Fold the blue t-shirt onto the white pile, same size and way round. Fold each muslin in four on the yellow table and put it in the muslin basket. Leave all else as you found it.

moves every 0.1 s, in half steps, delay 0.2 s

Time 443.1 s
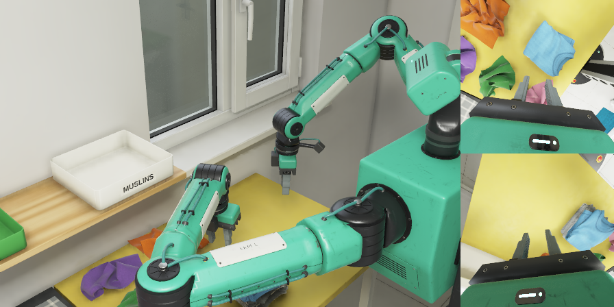C529 R540732609500600499496499400034e612626641 L493729543508598519593499462034e472677442

R515494507500510500500 L505490482
R513494505500508500500e511508509 L504492485500496500500
Re507512510 L503494491
hold
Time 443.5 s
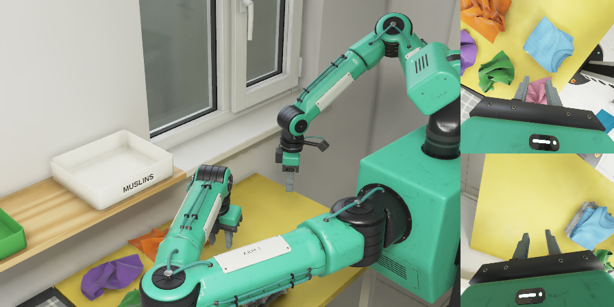C529 R543731611500600499488499401034e615625642 L494727538507598520594500465034e475676436

hold
hold
hold
hold
L506498501
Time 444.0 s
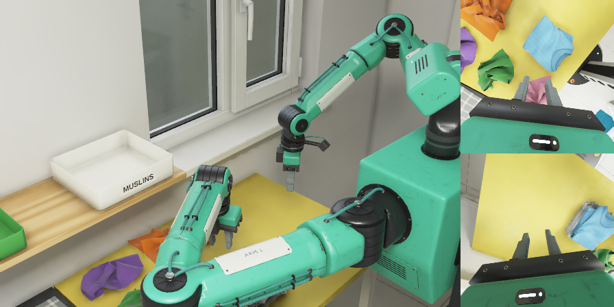C529 R544731611500600499487499401034e616626643 L493726538507598520594500466034e475676435

L507498503
hold
hold
hold
L501492494503498501500
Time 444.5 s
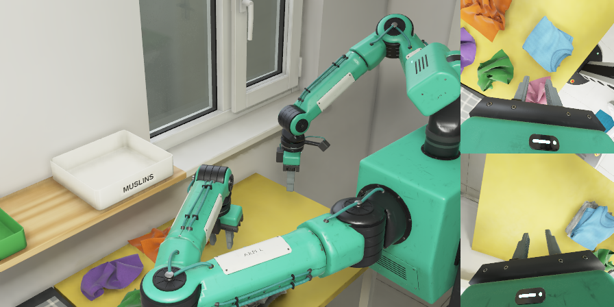C529 R544731611500600499487499401034e616626643 L494726538507598520594500466034e475676436

L499486488506494501500
L497482485509492499500
L495480482512490499500
L494478480512488499500
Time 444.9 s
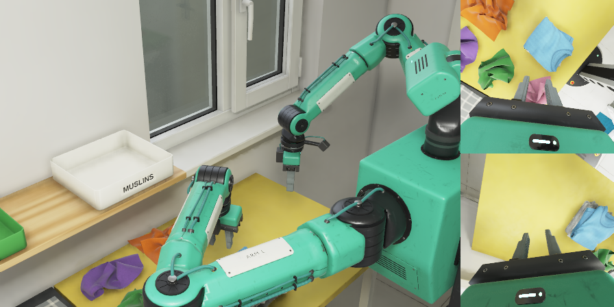C529 R544731611500600499487499401034e616626643 L494725536507597522595501469034e477676433

L494476480512488499500
L491472480514486500500
L489470476514484500500
L487468475516484499500
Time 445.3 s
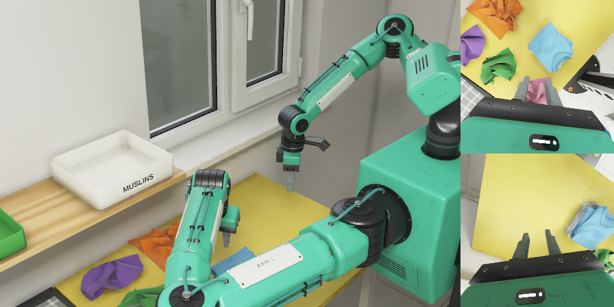C529 R544731611500600499487499401034e616626643 L491720532505595532597502478034e483675423

L485468474519484499500
L484468472519482499500
L482466474519480499500
L480462475520480501500e552506455
